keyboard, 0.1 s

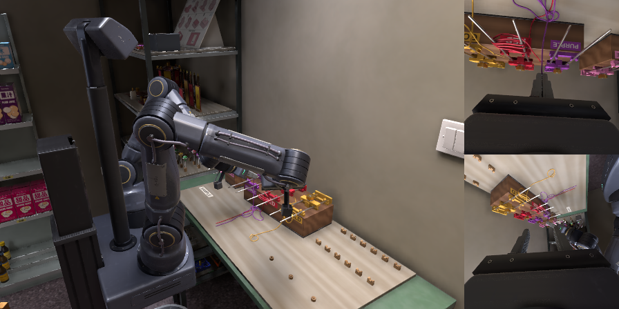R 122 440 839, -4 62 79, -100 1 -6, 50. L 73 548 1136, 67 57 47, -57 0 82, 0. Base. Camera 1522, -1 37 93, 100 2 0

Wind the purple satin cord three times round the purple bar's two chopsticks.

L> a12 f4 w14
